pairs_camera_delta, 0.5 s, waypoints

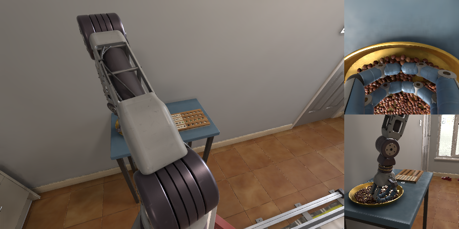R -258 100 944, 5 61 79, -96 -20 21, 1, tips 18 -9 129, 18 8 130, -18 6 131, -18 -6 131. Head -69 42. Camera 707, 0 -75 -66

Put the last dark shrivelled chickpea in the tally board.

position x=+1 y=-4 z=-3 rotation rx=+0.1 ry=+0.1 rz=-0.1 grip=-1 thumb thumb_x=+0 thumb_y=+2 thumb_z=-1 index index_x=+0 index_y=-5 index_z=-2 middle middle_x=+0 middle_y=-7 middle_z=-4 ring ring_x=+0 ring_y=+7 ring_z=-4
